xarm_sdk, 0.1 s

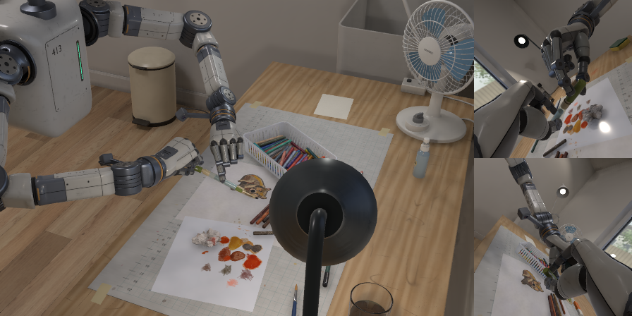R 443 -36 138, 22 61 -76, 18 74 65, 1, tips 15 36 124, 16 59 125, 7 44 64, -10 41 57, -21 41 52. L 512 -17 115, 34 -51 -79, -30 73 -61, 1, tips 15 -37 124, 16 -60 125, 7 -44 66, -10 -42 58, -22 -41 53. Camera 960 -1075 925, -30 78 -55, 93 38 2
right.set_servo_cartesian([443.4, -35.6, 138.1, 139.3, 3.1, 163.5])
right.set_gripper_position(5)
right.move_thumb(14.6, 36.0, 123.8)
right.move_index(15.7, 59.2, 124.8)
right.move_middle(6.6, 43.9, 63.9)
right.move_ring(-10.0, 40.8, 57.2)
right.move_little(-21.4, 41.0, 51.7)
left.set_servo_cartesian([512.1, -17.0, 115.1, -142.3, 5.5, -153.5])
left.set_gripper_position(7)
left.move_thumb(15.4, -36.5, 124.3)
left.move_index(15.9, -60.2, 125.1)
left.move_middle(6.9, -44.5, 65.7)
left.move_ring(-9.8, -42.0, 58.2)
left.move_little(-21.6, -40.9, 53.5)

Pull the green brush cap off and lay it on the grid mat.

right.set_servo_cartesian([440.2, -35.8, 140.1, 139.3, 3.1, 163.5])
right.set_gripper_position(0)
right.move_thumb(16.0, 43.6, 121.7)
right.move_index(16.8, 52.1, 122.9)
right.move_middle(6.6, 44.9, 62.8)
right.move_ring(-10.4, 41.0, 57.0)
right.move_little(-21.2, 41.9, 50.9)
left.set_servo_cartesian([514.1, -17.5, 114.1, -142.3, 5.5, -153.5])
left.set_gripper_position(0)
left.move_thumb(15.4, -42.5, 122.3)
left.move_index(16.9, -53.2, 123.1)
left.move_middle(6.9, -44.5, 64.7)
left.move_ring(-10.0, -42.3, 57.3)
left.move_little(-21.6, -40.9, 52.5)
